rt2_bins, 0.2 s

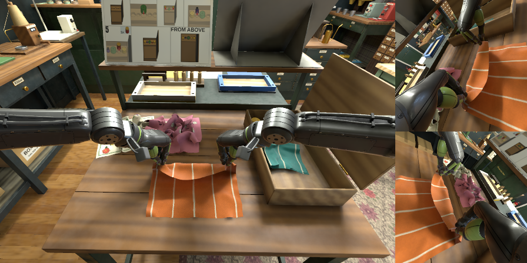R 488 -81 96, 1 1 -100, 71 71 1, 0, tips 14 40 125, 21 51 126, 4 49 126, -13 47 122, -28 49 110. L 486 123 97, 2 0 -100, -71 71 -2, 0, tips 14 -42 125, 21 -47 125, 4 -49 126, -13 -47 122, -28 -49 109. Base. Head 0 40. Camera 109 14 538, 76 -1 -65, 0 -100 1

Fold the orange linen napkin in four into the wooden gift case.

0 110 128 124 128 128 128 255 128 128 128 128 128 128 128 128 128 128 128 128 128 128 128 109 127 123 128 128 128 255 128 128 128 128 128 128 128 128 128 128 128 128 128 128 128 128 128 128 128 128
